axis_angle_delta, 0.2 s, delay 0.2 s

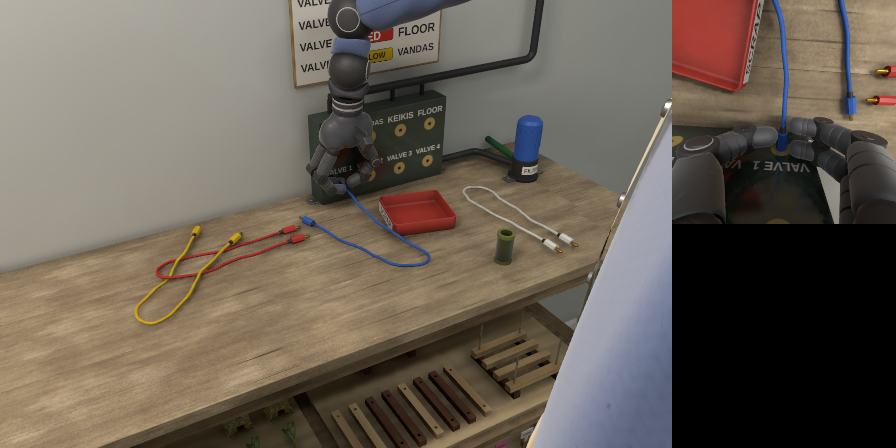R 843 -507 48, 11 -4 -99, 39 92 0, 12, tips 0 -19 159, 15 15 159, -15 17 159. Camera 99 365 650, 57 -64 -52, -76 -65 -3

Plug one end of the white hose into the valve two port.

position: 0.0 0.0 0.1; rotation: 0.13 0.77 0.63 0.1; gripper: 2.6; thumb: 0.0 -0.5 0.0; index: 0.0 0.8 0.1; middle: 0.0 0.6 0.1
